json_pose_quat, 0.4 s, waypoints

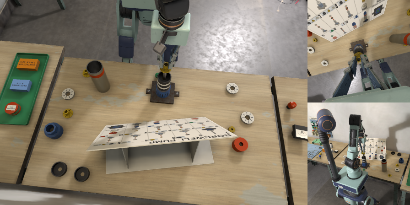R 411 102 232, -1 0 -100, 0 -100 0, 16. Base. Camera 799 93 784, -40 -3 -92, -10 99 1
{"arm": {"position": [0.411, 0.102, 0.232], "rotation": [0.000, -1.000, 0.002, 0.005], "gripper": 0.016}, "base": [0.000, 0.000, 0.000]}

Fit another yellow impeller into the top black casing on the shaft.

{"arm": {"position": [0.411, 0.102, 0.171], "rotation": [0.000, -1.000, 0.002, 0.004], "gripper": 0.013}, "base": [0.000, -0.001, -0.001]}
